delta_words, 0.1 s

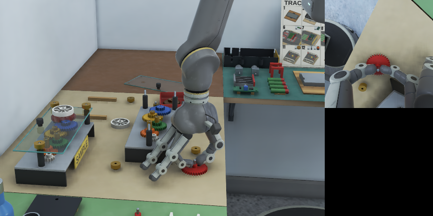R 84 589 1078, 0 100 0, -91 0 -41, 7, tips 0 -18 158, 30 122 159, 0 13 161, -30 121 160. Base. Camera 603, 0 37 93, 100 -1 0

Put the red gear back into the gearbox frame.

R up 1 close 7t500503498i500497503m500495497r500498502 B500500500
